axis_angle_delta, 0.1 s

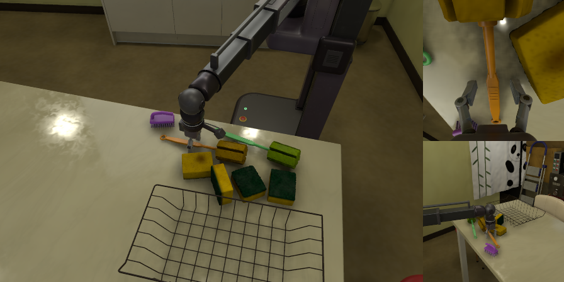R 278 819 17, 0 0 -100, 12 99 0, 50. Camera 69 1413 801, 16 -61 -77, -97 -25 0

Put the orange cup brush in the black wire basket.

position: 0.0 -0.1 0.2
